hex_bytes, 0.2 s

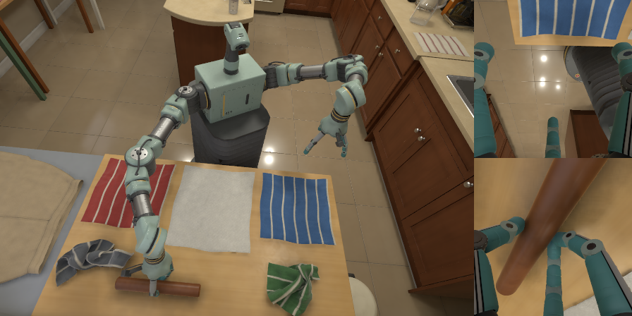R -193 957 160, -2 97 -26, 7 26 96, 24, tips 0 -46 146, 5 5 146, -5 5 146. L 389 745 608, 0 100 0, -89 0 -46, 142, tips 0 82 147, 71 -41 147, -71 -41 147. Base. Camera 1848, 6 82 58, 100 -7 0

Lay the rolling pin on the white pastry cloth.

7FD7F57487EB8017FEC94800800800800800800800800800800800800800800800000800800800800800800800800800800800800
